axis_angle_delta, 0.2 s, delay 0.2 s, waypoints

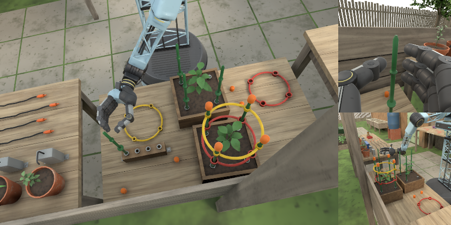R 881 -232 343, 94 -34 0, -34 -94 1, 28, tips 0 -27 176, 30 25 178, 0 25 178, -30 25 178. Base. Camera 1237 57 1158, -43 -6 -90, 8 99 -11

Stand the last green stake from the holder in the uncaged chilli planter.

position: 3.3 -1.3 0.1; rotation: 0.61 0.75 -0.25 0.2; gripper: 1.8; thumb: 0.0 0.4 0.0; index: 0.0 -0.5 0.0; middle: 0.0 -0.6 0.0; ring: 0.0 -0.5 0.0
base: 0.0 0.0 0.0
